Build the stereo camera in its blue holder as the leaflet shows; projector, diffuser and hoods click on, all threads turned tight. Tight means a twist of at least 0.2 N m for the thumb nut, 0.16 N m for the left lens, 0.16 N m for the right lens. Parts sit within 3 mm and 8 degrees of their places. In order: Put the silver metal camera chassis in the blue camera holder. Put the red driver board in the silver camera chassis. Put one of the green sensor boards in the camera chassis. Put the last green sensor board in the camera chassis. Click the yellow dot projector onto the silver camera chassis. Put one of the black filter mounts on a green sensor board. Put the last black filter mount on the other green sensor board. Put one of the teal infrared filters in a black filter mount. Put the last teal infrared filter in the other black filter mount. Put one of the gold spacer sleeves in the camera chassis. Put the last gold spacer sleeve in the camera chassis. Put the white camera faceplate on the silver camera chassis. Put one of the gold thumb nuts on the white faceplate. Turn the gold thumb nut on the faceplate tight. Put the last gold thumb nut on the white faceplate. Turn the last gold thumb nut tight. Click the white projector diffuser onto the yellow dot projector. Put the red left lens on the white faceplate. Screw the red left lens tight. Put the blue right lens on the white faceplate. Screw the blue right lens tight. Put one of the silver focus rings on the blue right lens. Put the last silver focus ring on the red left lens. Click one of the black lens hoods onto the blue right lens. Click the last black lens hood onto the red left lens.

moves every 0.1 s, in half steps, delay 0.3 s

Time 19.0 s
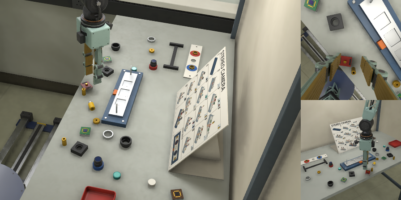C542 R455739553497600497557499418059e426542541

hold
R499500499
hold
hold
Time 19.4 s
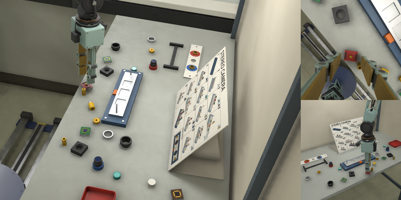C542 R450740554495600496556499417059e426542543

hold
R500510500
R500524500
R501538501
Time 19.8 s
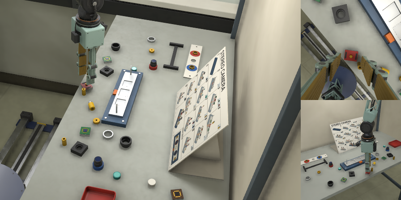C542 R450740554494600496556500417059e426542543

R500544500
R500536500
R500524500
R501510501
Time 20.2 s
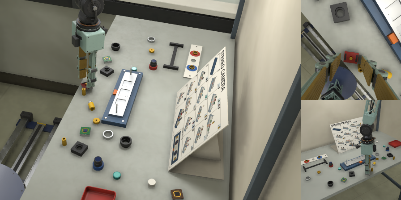C542 R450746554494600496556500417059e429546544

hold
hold
R499498499500502500460
R499500499500502500460
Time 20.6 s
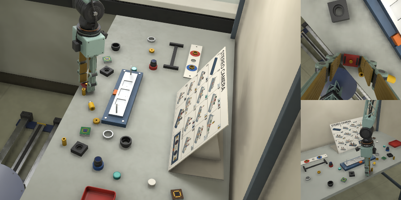C542 R450750554494600496556500417059e433551546

R500500500500500500460
R500500500500500500460
R500500500500500500460
R500500500500500500490
R500500500500500500490
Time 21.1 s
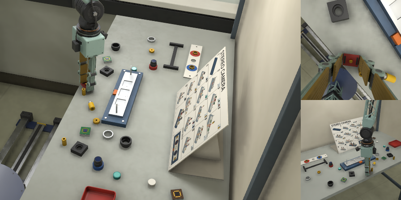C542 R450750554494600496556500417043e433551546

R500500500500500500490
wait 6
R500490500500502500500
R501478499500506500500
R510458496500514500500
R521448494500524497500
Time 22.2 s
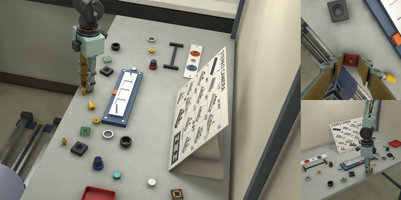C542 R450750554494600496556500417043e433551546

R537446487499532499500
R557456483499536499500
R570470476499536499500
R576484476497538497500
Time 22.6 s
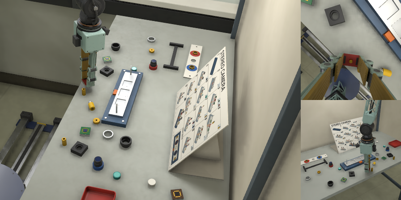C542 R452743553495600496547499412043e428545543

R577492475497538494500
R579500474496538496500
R576502473496536496500
R575508475496536496500
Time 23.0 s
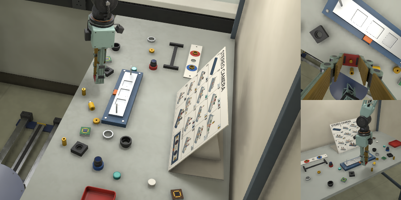C542 R465736549494600497522499403043e429542535

R566512477496532493500
R553514481496526493500
R534516487497516494500
R519516494499508496500
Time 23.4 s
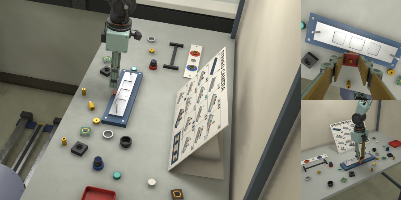C542 R479736544494600497499497400043e435546530

R507510499
hold
hold
hold
